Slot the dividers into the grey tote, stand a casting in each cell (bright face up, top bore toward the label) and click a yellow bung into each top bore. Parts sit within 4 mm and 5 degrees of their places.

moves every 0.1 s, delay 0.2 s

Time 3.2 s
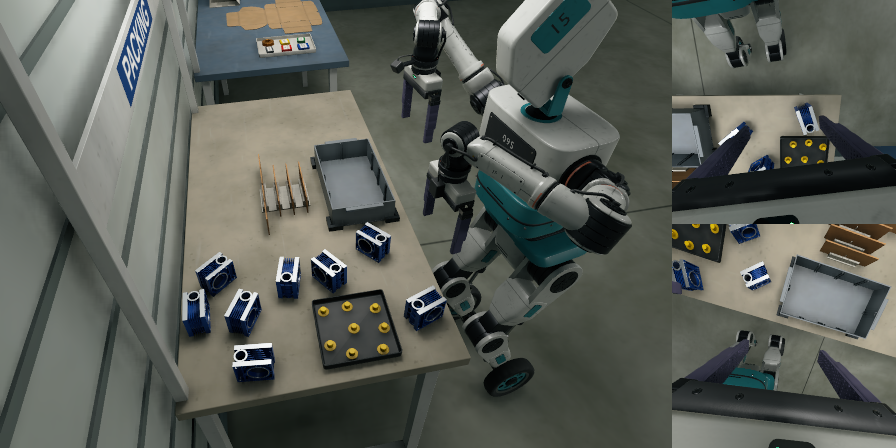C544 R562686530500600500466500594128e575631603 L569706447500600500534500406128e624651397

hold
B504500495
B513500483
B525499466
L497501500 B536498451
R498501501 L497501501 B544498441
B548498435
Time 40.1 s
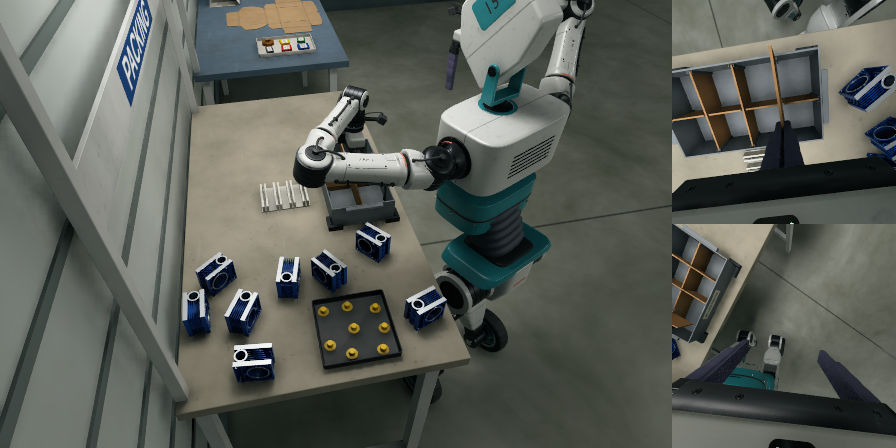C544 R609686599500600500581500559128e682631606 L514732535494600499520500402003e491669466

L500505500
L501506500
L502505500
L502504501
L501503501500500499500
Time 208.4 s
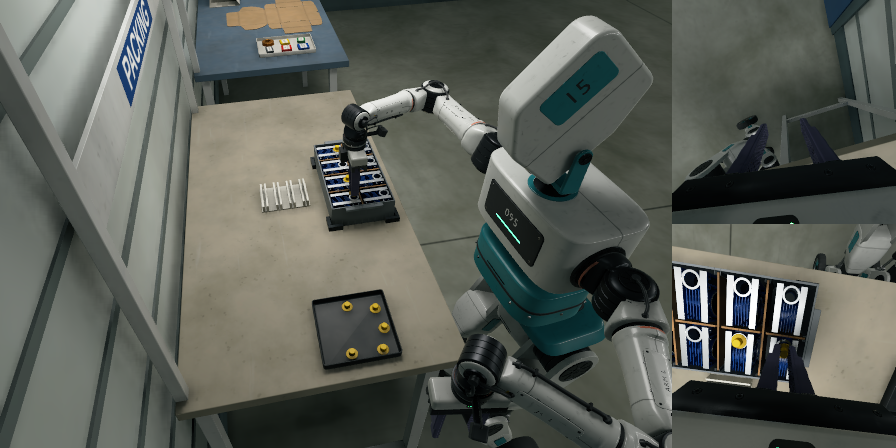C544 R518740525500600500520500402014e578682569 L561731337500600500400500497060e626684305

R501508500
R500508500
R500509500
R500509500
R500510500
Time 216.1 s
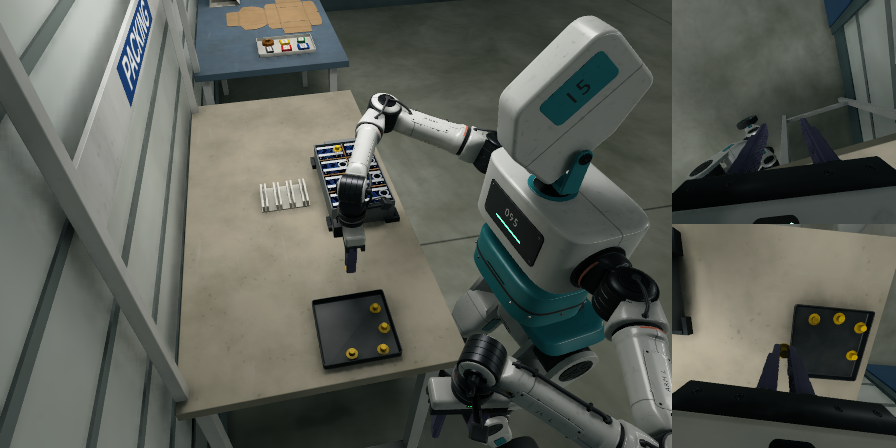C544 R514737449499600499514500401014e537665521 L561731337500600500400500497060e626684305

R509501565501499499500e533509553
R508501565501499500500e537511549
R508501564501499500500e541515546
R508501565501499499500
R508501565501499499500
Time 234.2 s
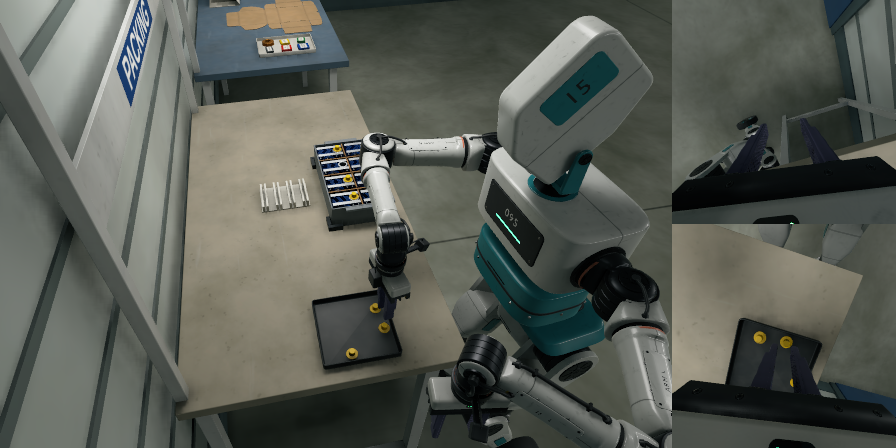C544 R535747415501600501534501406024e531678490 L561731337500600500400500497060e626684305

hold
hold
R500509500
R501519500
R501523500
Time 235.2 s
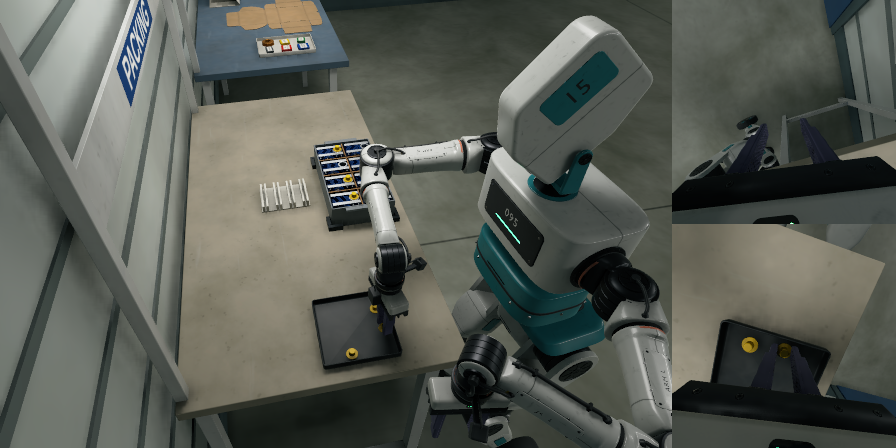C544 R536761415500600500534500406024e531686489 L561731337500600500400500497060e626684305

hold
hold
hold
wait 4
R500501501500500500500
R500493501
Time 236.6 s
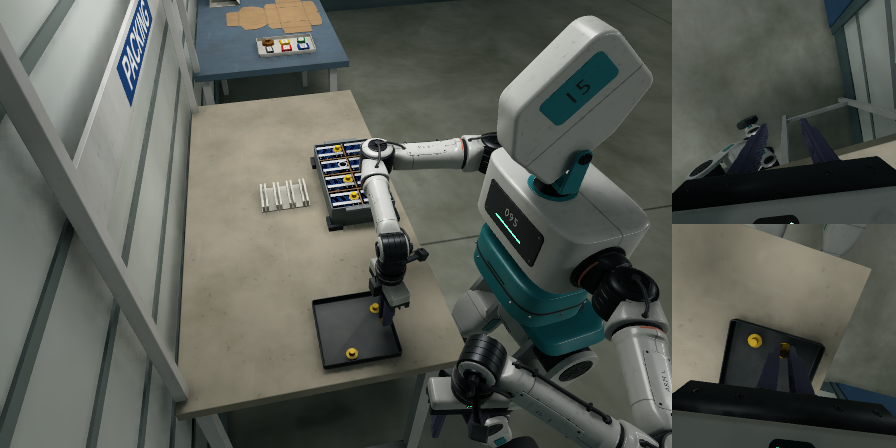C544 R535748416500600500533500406014e531679491 L561731337500600500400500497060e626684305

R492476547
R490492557501502499500
R490499562
R491500563501502499500
R492501564501502500500
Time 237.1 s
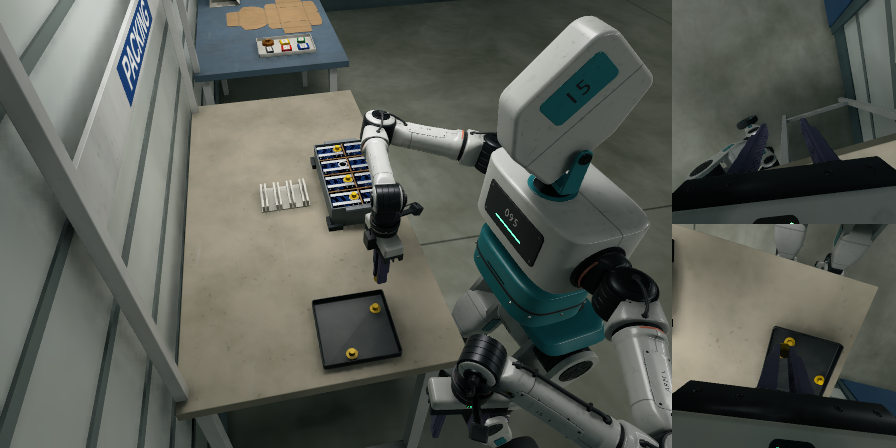C544 R532736439500600499531499405014e532673511 L561731337500600500400500497060e626684305

R494501565501502500500
R495501564501502499500
R496501564501503499500
R498501564
R500500564501502500500
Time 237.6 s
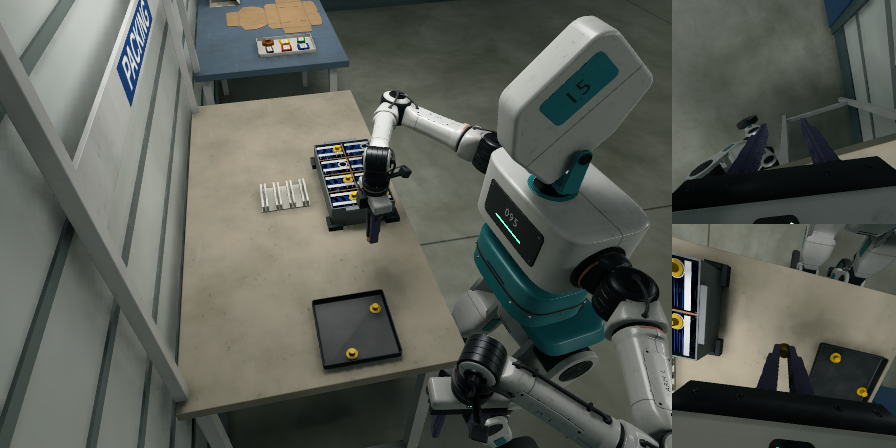C544 R529736474500600499527499404014e546677543 L561731337500600500400500497060e626684305

R502500564501502500500
R503501564501502500500
R505501564501502500500
R506500564501502500500
R507500563501502500500
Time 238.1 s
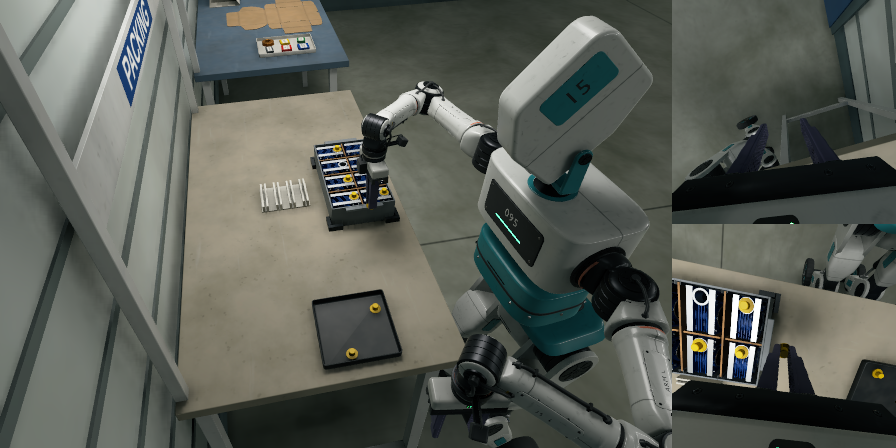C544 R531736509500600499523499403014e574682566 L561731337500600500400500497060e626684305

R509500562501502500500
R509502560
R508505554501501500500
R506509538e521512501 Le500500499
R504512523
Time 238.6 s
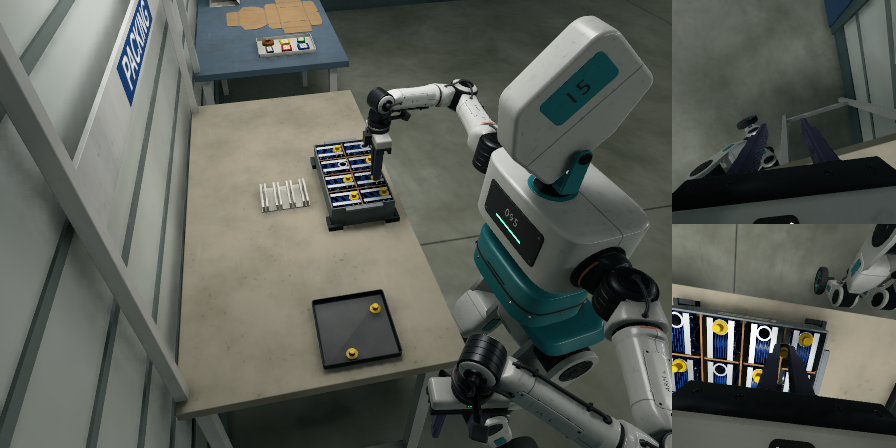C544 R536737543500600499520499402014e601684574 L561731337500600500400500497060e626684305

R501508510
hold
hold
hold
R500500500
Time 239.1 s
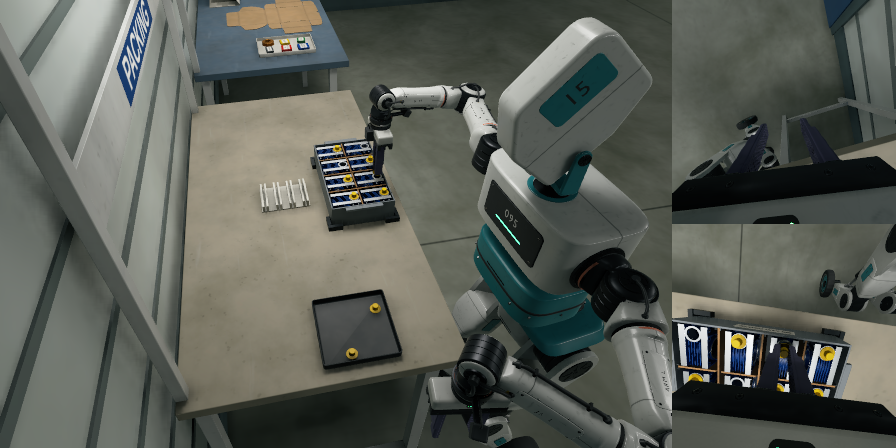C544 R538740552500600500520500402014e608687574 L561731337500600500400500497060e626684305

R500502500
R500505500
R500507500
R500507500
R500508500
R500509500
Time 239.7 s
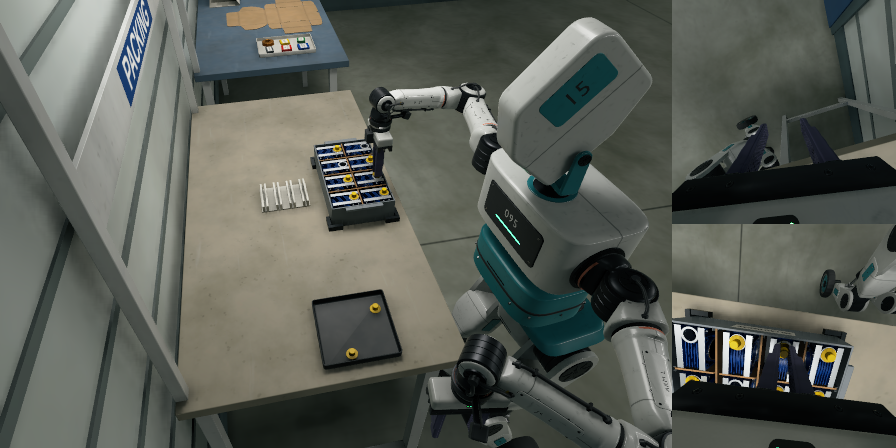C544 R538743552500600500520500402014e609687574 L561731337500600500400500497060e626684305

R500509500
R500513500
R500515500
hold
R500511500
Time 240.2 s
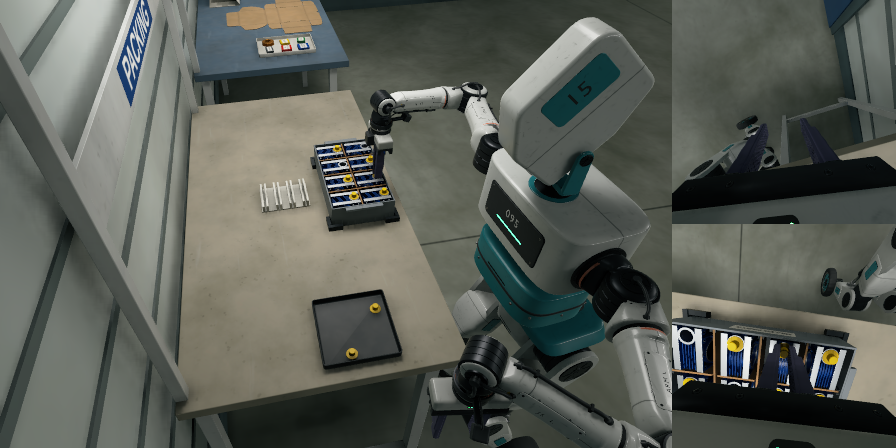C544 R538744552499600501520501402014e609687575 L562731337500600500400500497060e626684305

R500507500
R500502500
R500498500
R500496500
hold
hold
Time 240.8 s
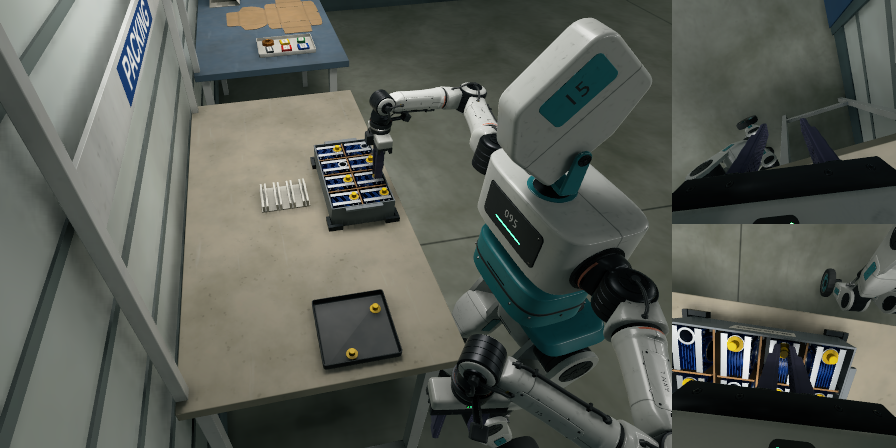C544 R538744552500600500520500402014e609687574 L561731337500600500400500497060e626684305

hold
R500502500
R500504500500500500510
R500503500
hold
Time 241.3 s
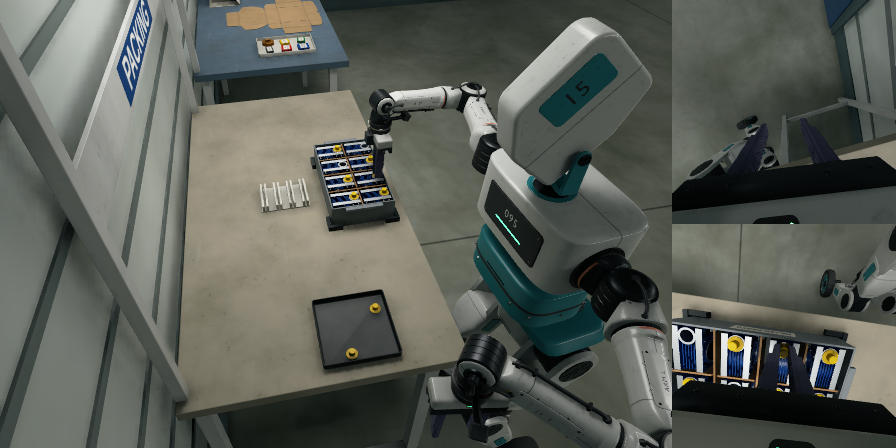C544 R538744552500600500520500402014e609687574 L561731337500600500400500497060e626684305

hold
R500500500
R500492500
R500483499e495503499
R500475495e493502500
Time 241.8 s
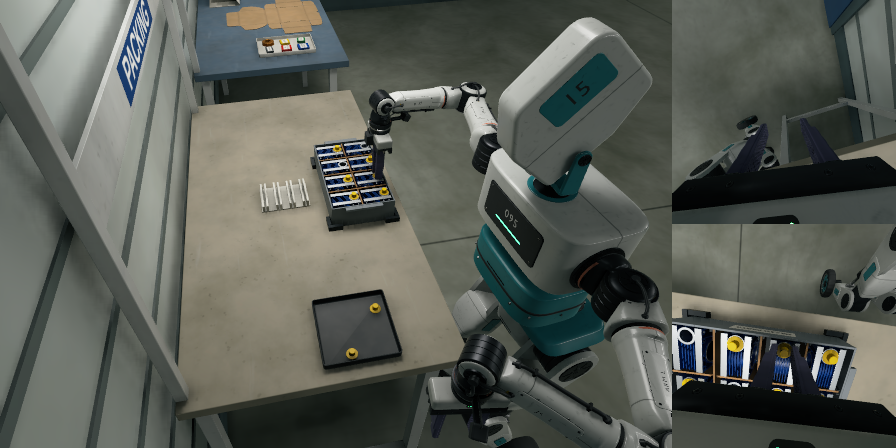C544 R538744552500600500520500402024e609687575 L561731337500600500400500497060e626684305

R498472488e488499500
R497479471e477498498
R494488455
R492495444500501500500
R492498438
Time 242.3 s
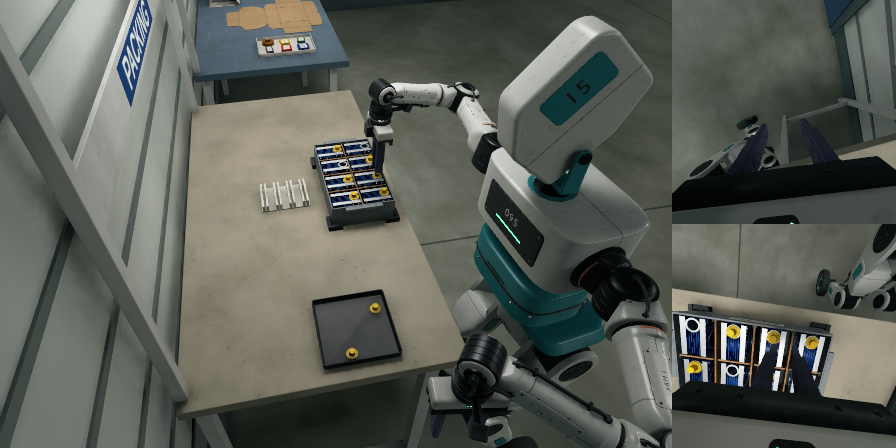C544 R536731540500600500520500402024e599686574 L561731337500600500400500497060e626683305

R493498436499501499500
R494499436
R495500436499501500500
R495500436
R496500436499502500500e450489464
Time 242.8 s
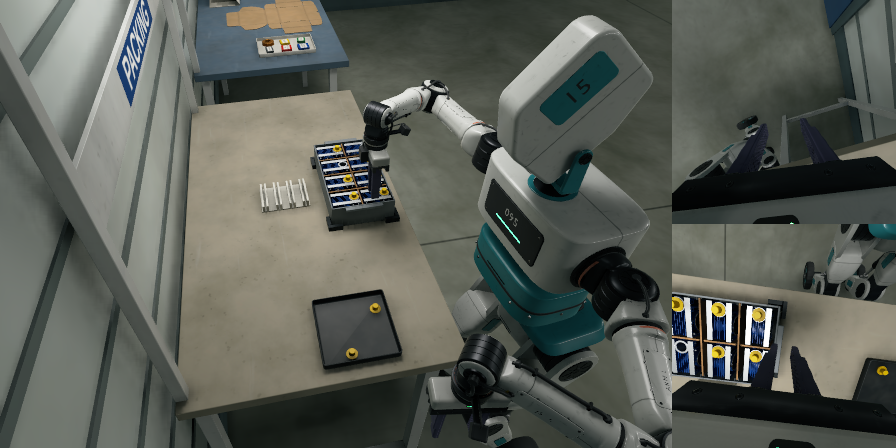C544 R532730509500600501518500402024e578681568 L561731337500600500400500497060e626683305

R498500436e453486458
R499500436
R499502436499501501500
R500504436499502501500
R501507437
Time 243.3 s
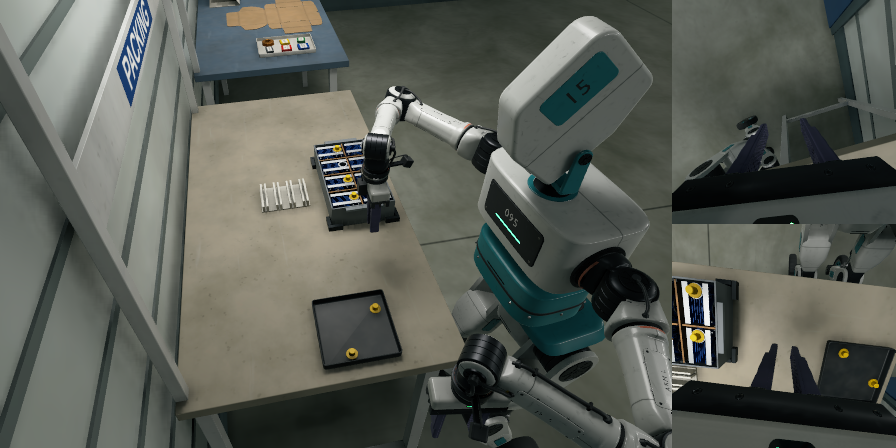C544 R530731473500600501516501401024e550675547 L561731337500600500400500497060e626684305

R502513438499501500500e477497445
R502519440499501500500
R501527448
R501534459
R500532475
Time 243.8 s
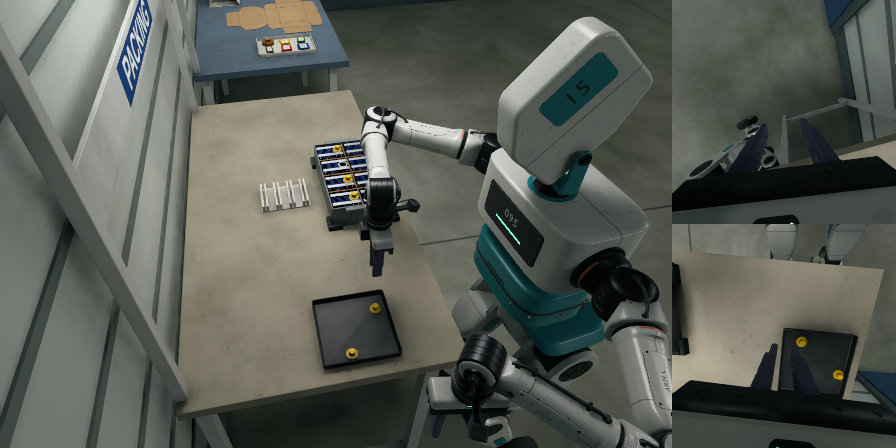C544 R530738439501600501514501401024e534674516 L561731337500600500400500497060e626684305

R499526490
R498515498499501501500
hold
hold
hold
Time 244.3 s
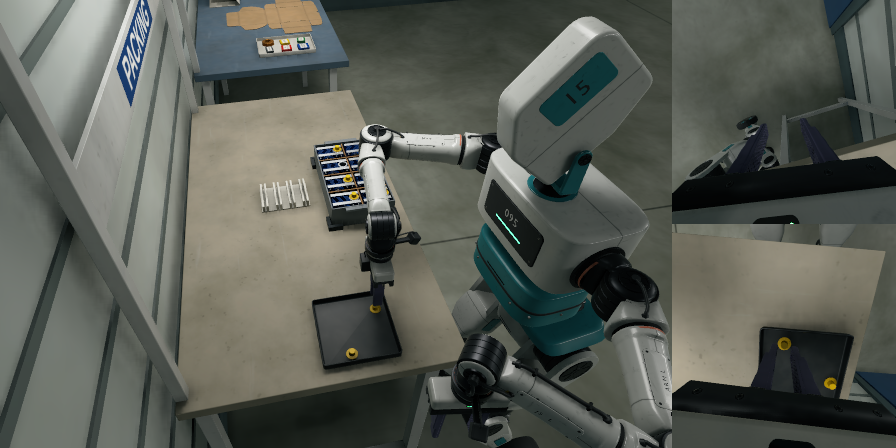C544 R530751430500600500513500401024e531681505 L561731337500600500400500497060e626684305

R500509500
R501519500
R501523500
R500522500
R500516500
R500508500500500500476
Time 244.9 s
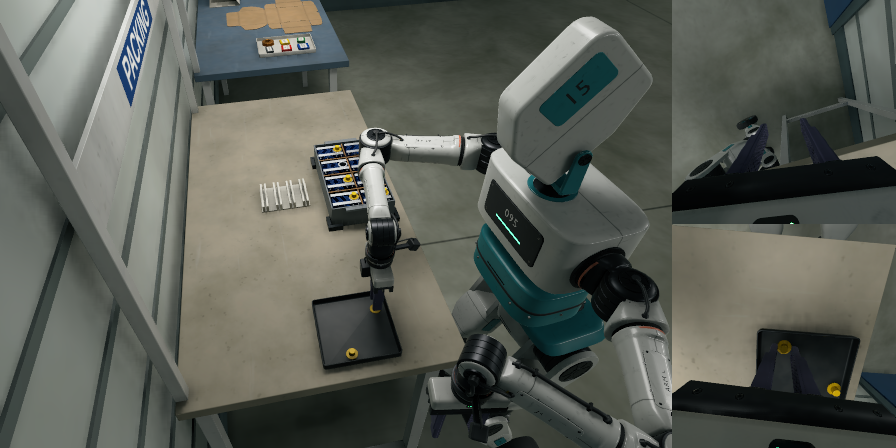C544 R531758430500600500513500401024e531685505 L561731337500600500400500497060e626684305

R500503500
hold
hold
hold
hold
